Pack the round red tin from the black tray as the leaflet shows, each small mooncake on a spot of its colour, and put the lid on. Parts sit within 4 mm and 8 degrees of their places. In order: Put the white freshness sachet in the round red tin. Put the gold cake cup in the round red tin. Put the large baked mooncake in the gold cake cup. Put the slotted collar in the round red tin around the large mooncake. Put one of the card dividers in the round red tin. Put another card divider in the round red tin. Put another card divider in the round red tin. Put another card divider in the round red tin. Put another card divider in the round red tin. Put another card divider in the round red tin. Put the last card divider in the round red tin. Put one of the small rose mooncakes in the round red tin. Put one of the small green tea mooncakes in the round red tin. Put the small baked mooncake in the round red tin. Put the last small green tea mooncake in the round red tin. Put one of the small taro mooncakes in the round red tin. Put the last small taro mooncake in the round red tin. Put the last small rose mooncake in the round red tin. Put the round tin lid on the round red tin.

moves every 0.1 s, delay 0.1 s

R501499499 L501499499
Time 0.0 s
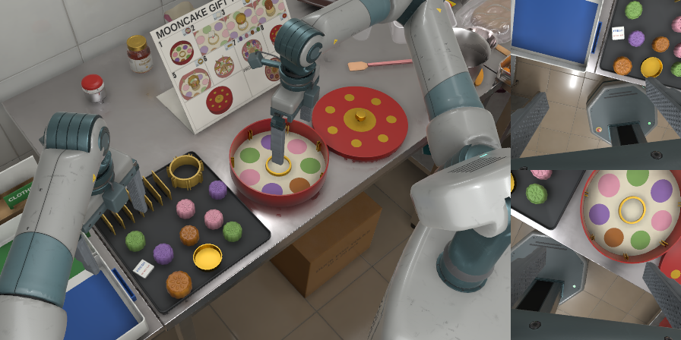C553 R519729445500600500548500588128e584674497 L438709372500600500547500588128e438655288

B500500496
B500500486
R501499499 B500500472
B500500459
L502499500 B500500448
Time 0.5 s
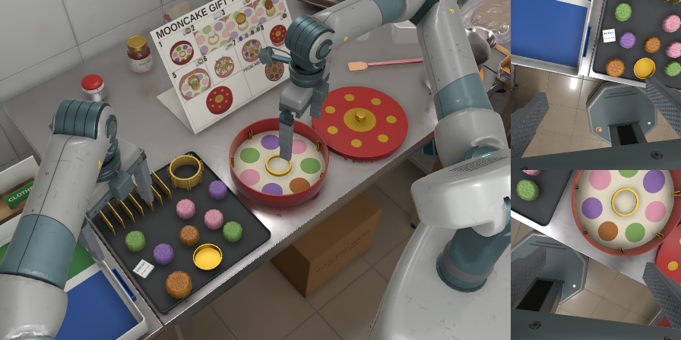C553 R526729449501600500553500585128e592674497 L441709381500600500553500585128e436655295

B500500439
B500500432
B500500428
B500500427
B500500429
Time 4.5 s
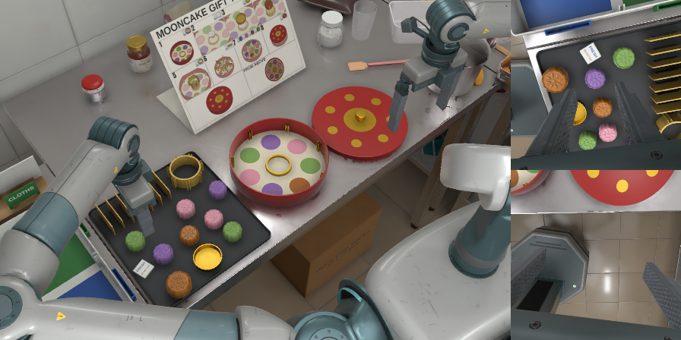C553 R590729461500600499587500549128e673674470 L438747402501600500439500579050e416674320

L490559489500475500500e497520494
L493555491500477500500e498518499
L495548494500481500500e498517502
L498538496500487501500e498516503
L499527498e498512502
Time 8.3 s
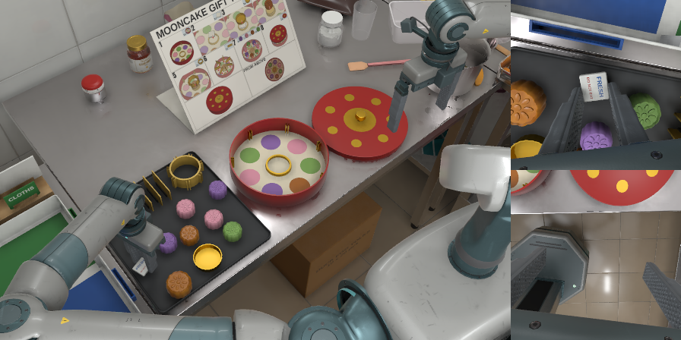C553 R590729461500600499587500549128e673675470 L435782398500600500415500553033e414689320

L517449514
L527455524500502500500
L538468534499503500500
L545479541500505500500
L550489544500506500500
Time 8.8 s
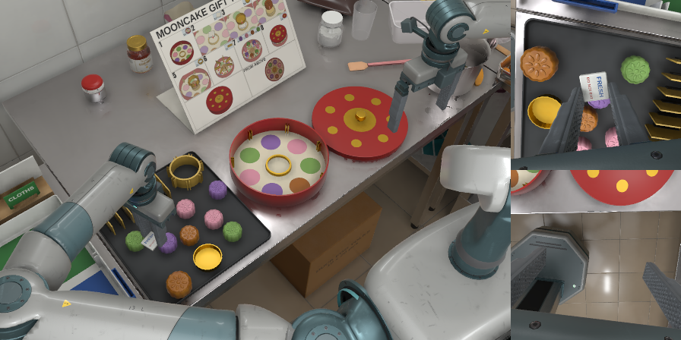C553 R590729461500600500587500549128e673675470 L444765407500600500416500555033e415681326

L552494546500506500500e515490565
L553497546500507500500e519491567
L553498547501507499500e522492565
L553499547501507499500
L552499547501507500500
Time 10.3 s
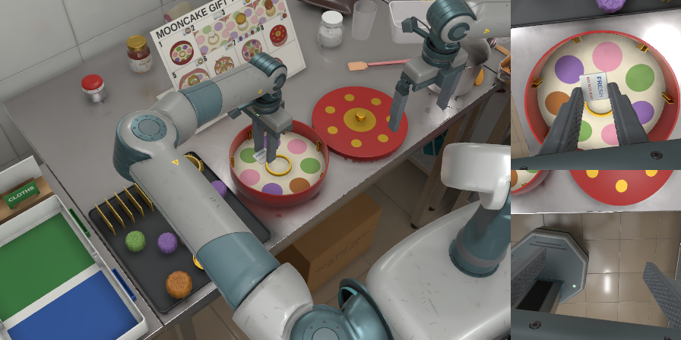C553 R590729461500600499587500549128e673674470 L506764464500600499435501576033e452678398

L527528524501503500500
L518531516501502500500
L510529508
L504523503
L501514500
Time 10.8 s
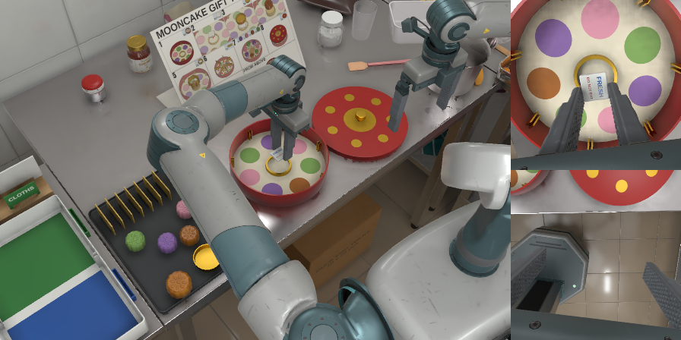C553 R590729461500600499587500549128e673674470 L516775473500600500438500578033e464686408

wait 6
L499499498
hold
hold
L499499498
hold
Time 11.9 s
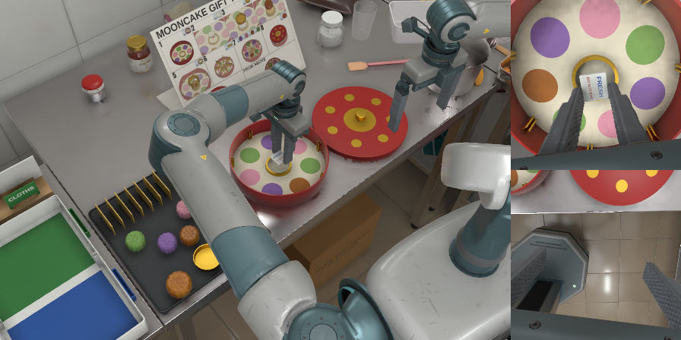C553 R590729461500600499587500549128e673674470 L516778473500600500438500578033e465689408

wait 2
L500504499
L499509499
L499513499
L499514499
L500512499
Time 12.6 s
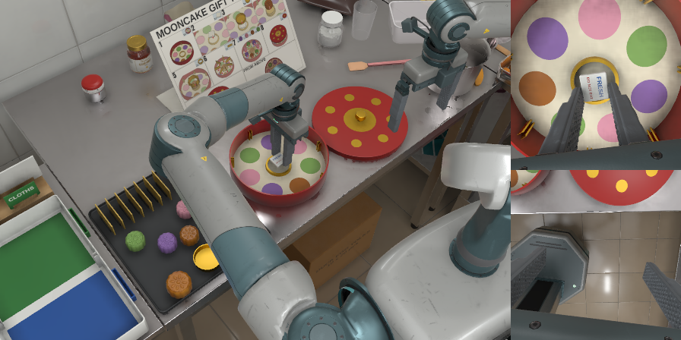C553 R590729461500600499587500549128e673674470 L515781473500600500438500578033e465690408

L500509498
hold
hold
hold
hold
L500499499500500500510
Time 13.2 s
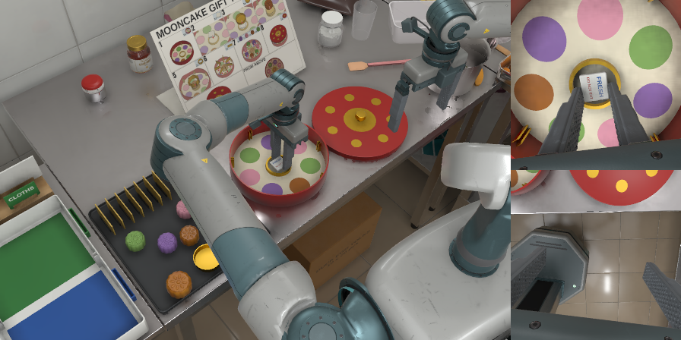C553 R590729461500600499587500549128e673674470 L516784473500600500438500578033e465692408

hold
hold
hold
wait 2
L500488499
L500476499
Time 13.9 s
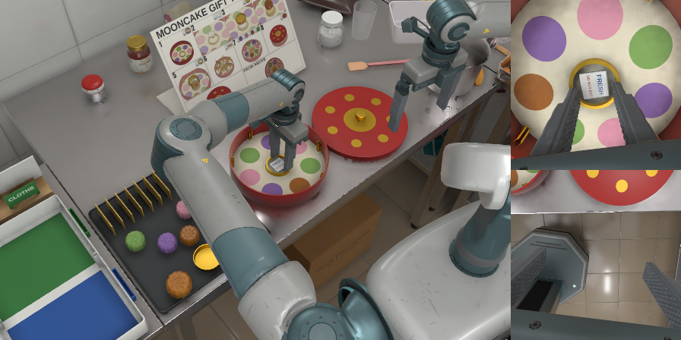C553 R590729461500600499587500549128e673674470 L516784473500600500438500578043e465693409

L499460498e499475498
L498452496500501500500
L494453491500505500500
L490461482500511500500
L481474468500516500500
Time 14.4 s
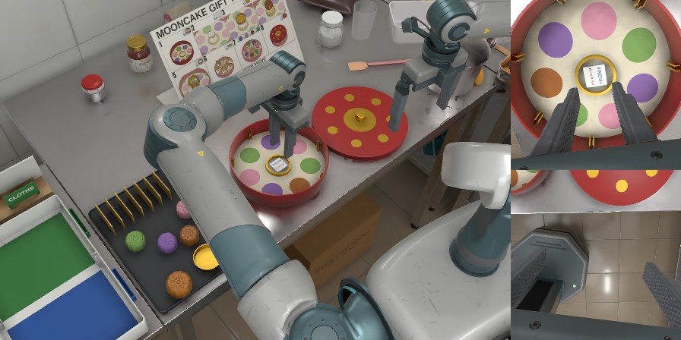C553 R590729461500600499587500549128e673674470 L515769472500600500440500580043e463683407

L472484456500520500519
L466492446500522500500
L463497440499523500523
L462499438499524500500
L462499437499524500500e455499450
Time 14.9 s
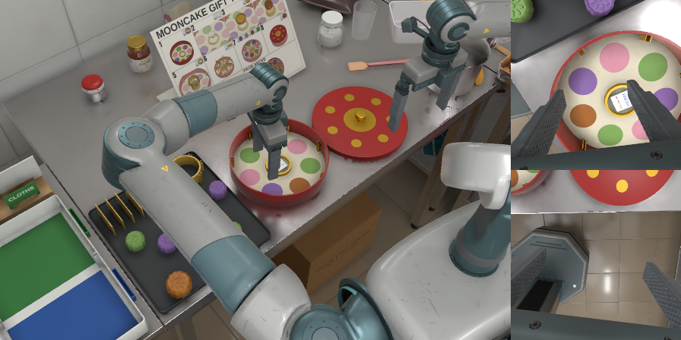C553 R590729461500600499587500549128e673674470 L503764453500600501465499594081e448678394

L461500437499524500500e457497446
L461500436499523500500
L461500436499523500500
L461500436499523500500
L461502437499524500500
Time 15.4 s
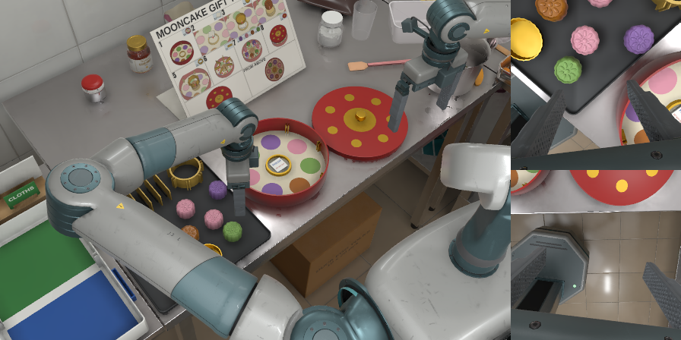C553 R590729461500600499587500549128e673675470 L487764429500600501497499600081e430677372

L463506439499524500500e471507435
L467512445499524500500
L472519453499523500500
L479526465499520500500
L486531476499516500500
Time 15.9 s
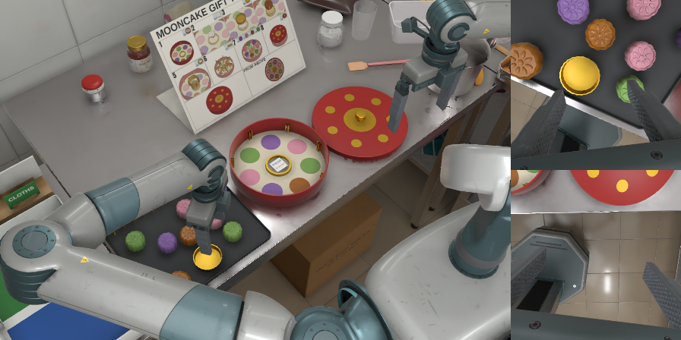C553 R590729461500600499587500549128e673675470 L473768406501600501530499595081e419681346

L492529486499510501500
L497524493
L499514497
L500507498500501500500
hold
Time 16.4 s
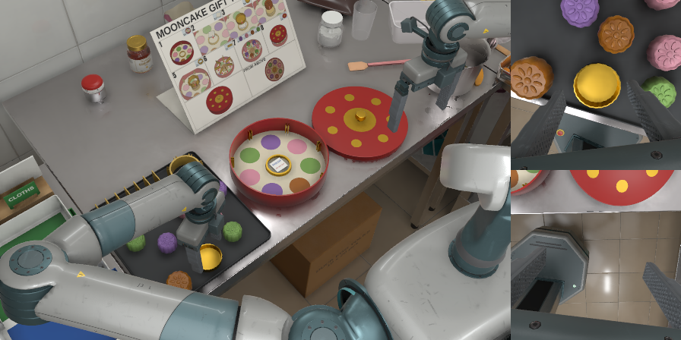C553 R590729461500600499587500549128e673675470 L471778402500600500541500591081e417687341

hold
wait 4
L501499500
hold
hold
L501500500
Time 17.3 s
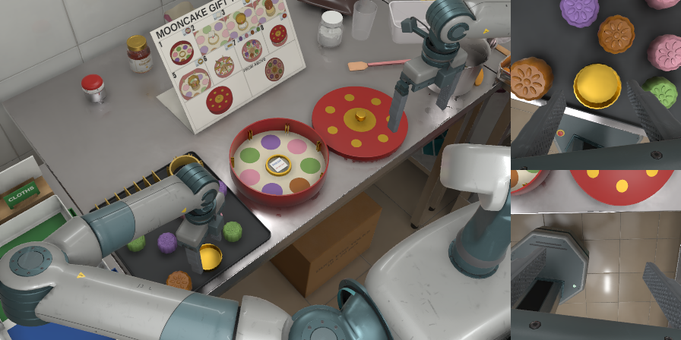C553 R590729461500600499587500549128e673675470 L471778402500600500542500591081e417688340

hold
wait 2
L500507500e501501504
L500515501500499500500
L500519501
L500518500
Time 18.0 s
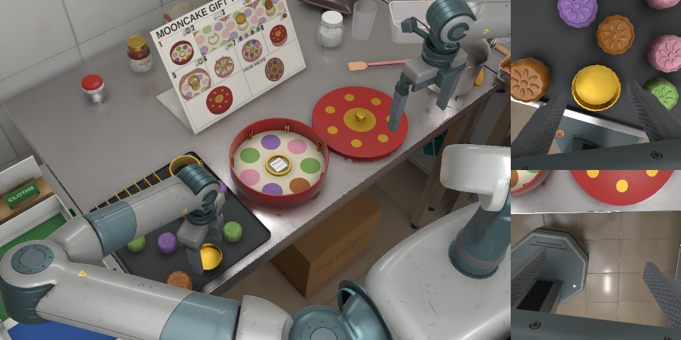C553 R590729461500600499587500549128e673675470 L471781403500600500541500591081e417688342

L500512499
hold
hold
L500500499501500501482
hold
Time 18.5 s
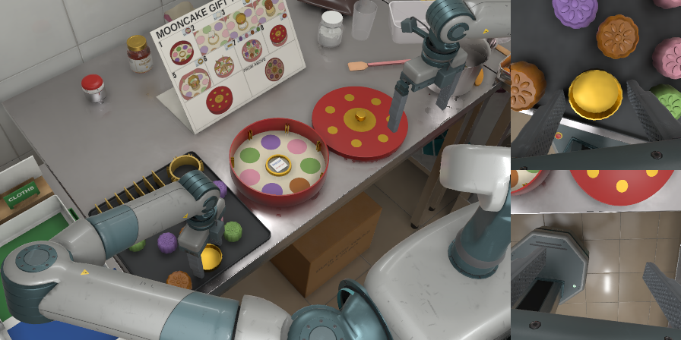C553 R590729461500600499587500549128e673675470 L471786403500600500541500591081e417691343

L500499499500500500500
hold
hold
L501499499500500500495
hold
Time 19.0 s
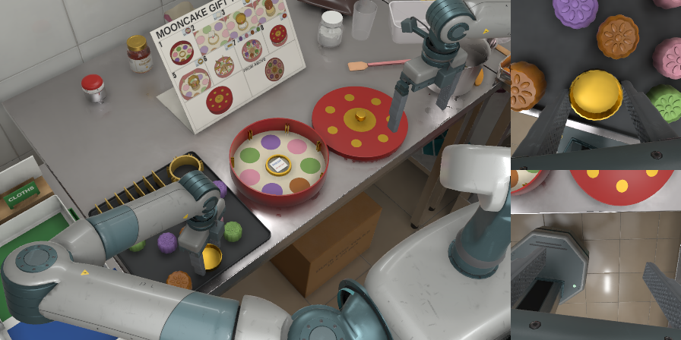C553 R590729461500600499587500549128e673675470 L471785403500600500541500591066e417691342

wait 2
L500488499
L500475500
L502458502
L504448505e502470500
L512448516
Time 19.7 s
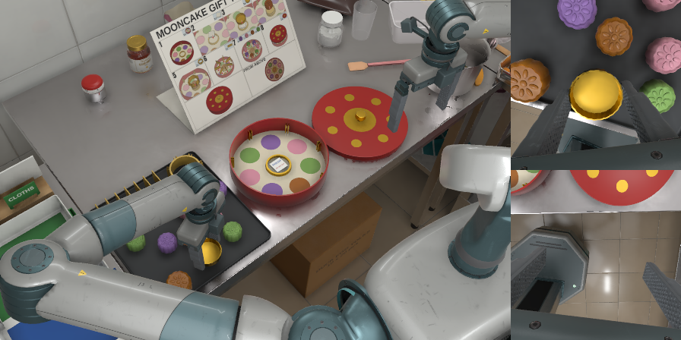C553 R590729461500600499587500549128e673675470 L471777403500600500541500591066e417688341

L519456529
L528470544
L535482554
L539491559e530492568
L541495561e534495568
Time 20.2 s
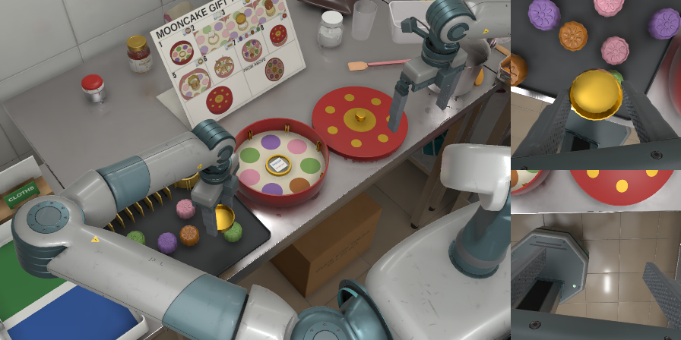C553 R590729461500600499587500549128e673674470 L480763418500600499541501591066e422678355

L541497562e537497565
L541498562
L540499562
L540500563
L540502563
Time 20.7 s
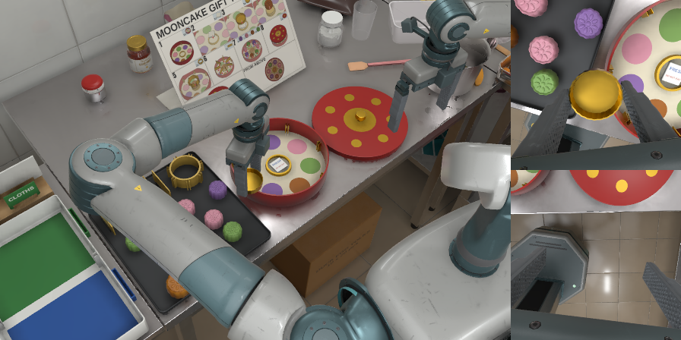C553 R590729461500600500587500549128e673674470 L496762444500600499541501591066e437677382

L539505561
L535511555
L529519547502501500500e542517537
L521527535
L514532524
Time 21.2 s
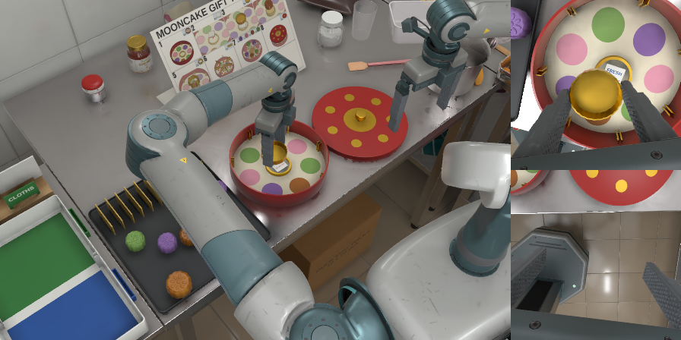C553 R590729461500600499587500549128e673674470 L511767467500600499541501591066e456682401

L508530513
L503524505
L500515501
hold
hold
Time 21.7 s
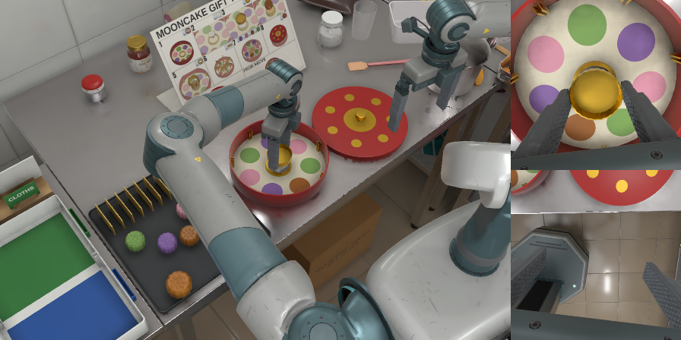C553 R590729461500600499587500549128e673674470 L514777472500600500542500591066e462689407

hold
L500500498
hold
L500502498
L500506499
L500511499500499500500
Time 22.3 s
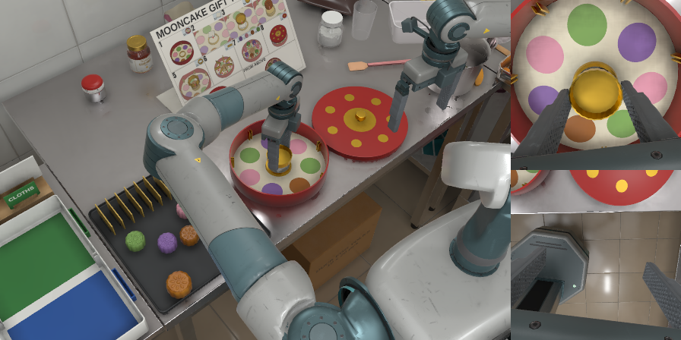C553 R590729461500600499587500549128e673674470 L514778472500600500542500591066e462689407

L500514499
L500513499
L499510499
L499507498
hold
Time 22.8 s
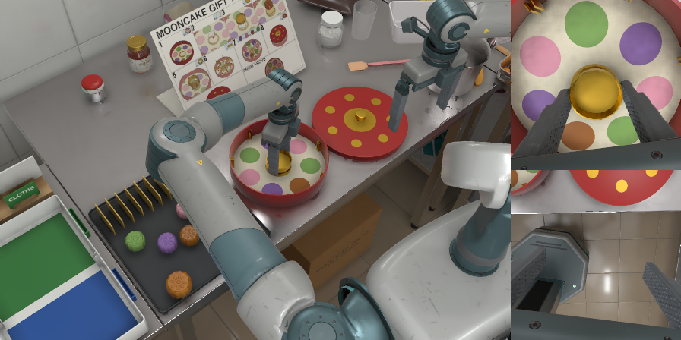C553 R590729461500600499587500549128e673674470 L514783472500600500541500591066e463692407

hold
hold
L500499499
hold
L500499499500500500511
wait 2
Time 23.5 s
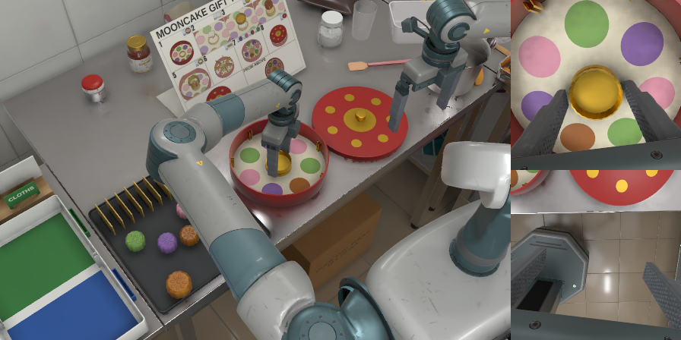C553 R590729461500600499587500549128e673674470 L514784472500600500541500591077e463693407

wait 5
L499499498
hold
hold
L500488498
L500477498
L500462498
L498454496
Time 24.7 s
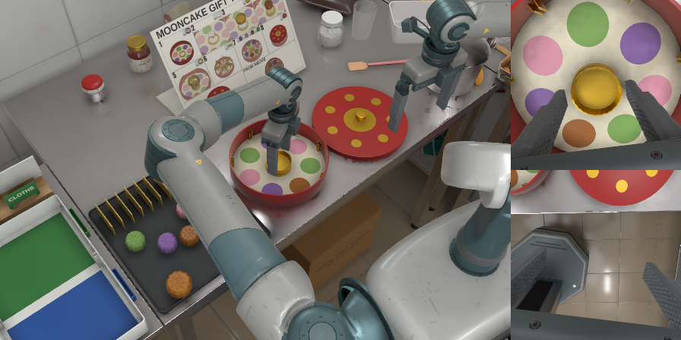C553 R590729461500600499587500549128e673674470 L514780471500600500541500591077e462691407

L494454491500501500500
L488462482
L480475469500502500500e474481478
L471485457500503500492
L465493447500505500500
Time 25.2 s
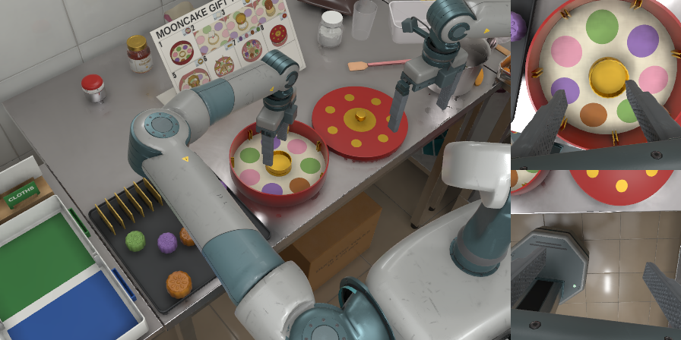C553 R590729461500600499587500549128e673674470 L510765465500600501542500591077e457682402

L462496443499506500500
L461499440499506500500
L461500440499506500500
L460500440499506500500e460499448
L460500440499507500500e462497444
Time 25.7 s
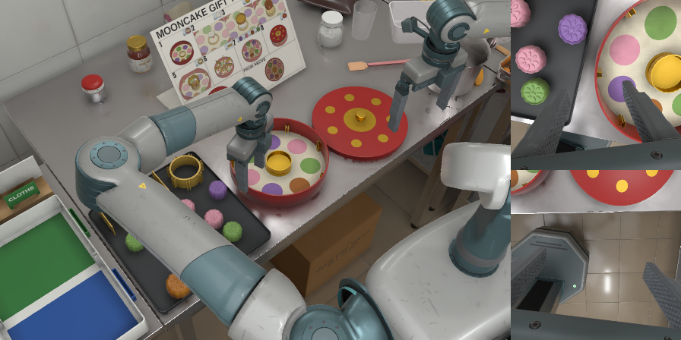C553 R590729461500600499587500549128e673674470 L494764443500600501549499587069e439679384

L460500439499507500500
L460500439499507500500
L460500439499507500500
L461499440499507500500
L461499440499507500500e476504431
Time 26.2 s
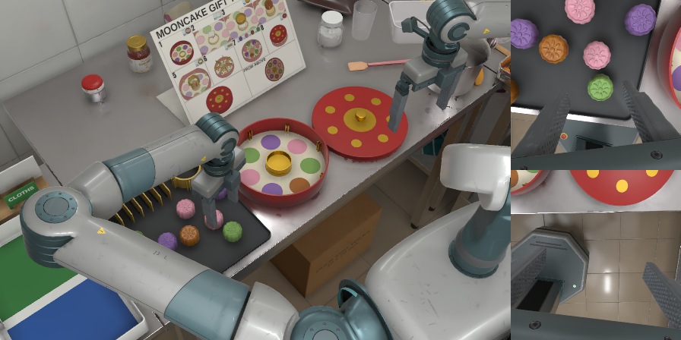C553 R590729461500600499587500549128e673675470 L478764419500600501557499582069e424679359

L461500441499506500500e479505428
L462503441499506500500e484506428
L463506443499506500500
L468512449500505501500
L473518457500504501500
